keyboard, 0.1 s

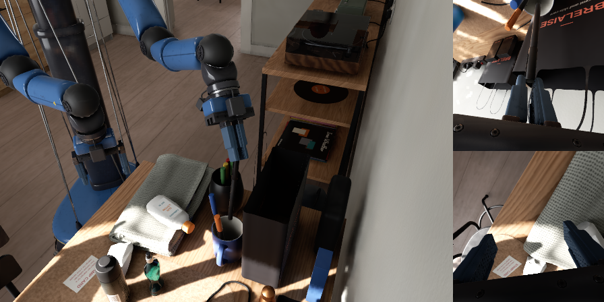R -330 615 665, 0 100 0, 93 0 38, 94. L 18 462 553, 21 75 -63, 88 14 46, 10. Camera 762, -1 63 77, 100 1 0

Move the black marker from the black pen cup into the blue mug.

L> x10
